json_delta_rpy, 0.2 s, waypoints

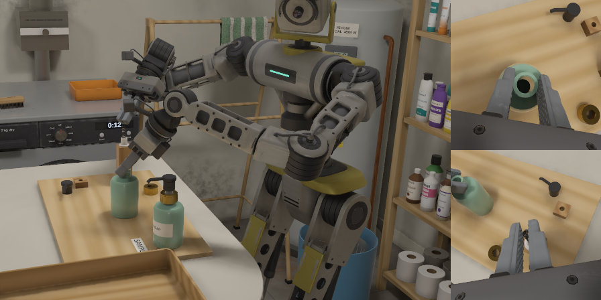R 464 -178 187, 66 26 -70, 36 -93 0, 8. L 557 -8 125, 41 -46 -79, -75 -66 0, 26. Base. Camera 1234 1238 653, -58 -75 -32, -80 60 4

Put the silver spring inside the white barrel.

{"right": {"position": {"x": 0.5, "y": -0.6, "z": -9.3}, "rotation": {"roll": -0.2, "pitch": 0.0, "yaw": 0.6}, "grip": 0.05}, "left": {"position": {"x": -0.2, "y": -0.7, "z": -0.5}, "rotation": {"roll": -0.1, "pitch": -0.1, "yaw": 0.7}, "grip": 0.15}, "base": {"forward": -0.1, "left": 0.1, "turn_left": 0.0}}
